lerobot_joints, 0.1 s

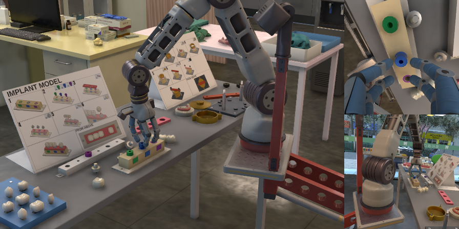R joints -35 22 116 -4 50 72, 667 247 76, -8 -12 -99, 84 -55 0, 29, tips 18 -22 146, 18 23 146, -18 22 146, -18 -22 146. Torso joints 369. Base. Camera 82 1785 826, 28 -88 -37, -95 -30 0
{"j1.pos": -35.4, "j2.pos": 22.2, "j3.pos": 115.7, "j4.pos": -4.2, "j5.pos": 50.0, "j6.pos": 71.5, "grip.pos": 23, "thumb_x.pos": 18.3, "thumb_y.pos": -22.4, "thumb_z.pos": 146.3, "index_x.pos": 18.4, "index_y.pos": 23.0, "index_z.pos": 146.5, "middle_x.pos": -18.4, "middle_y.pos": 22.4, "middle_z.pos": 146.3, "ring_x.pos": -18.4, "ring_y.pos": -22.4, "ring_z.pos": 146.2, "t1.pos": 369.1, "forward.pos": 0.0, "left.pos": 0.0, "turn_left.pos": 0.0}

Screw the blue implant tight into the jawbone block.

{"j1.pos": -36.2, "j2.pos": 21.6, "j3.pos": 116.7, "j4.pos": -8.6, "j5.pos": 47.6, "j6.pos": 44.6, "grip.pos": 23, "thumb_x.pos": 18.3, "thumb_y.pos": -22.2, "thumb_z.pos": 146.3, "index_x.pos": 18.4, "index_y.pos": 22.5, "index_z.pos": 146.4, "middle_x.pos": -18.4, "middle_y.pos": 21.8, "middle_z.pos": 146.4, "ring_x.pos": -18.4, "ring_y.pos": -21.8, "ring_z.pos": 146.5, "t1.pos": 369.1, "forward.pos": 0.0, "left.pos": 0.0, "turn_left.pos": 0.0}
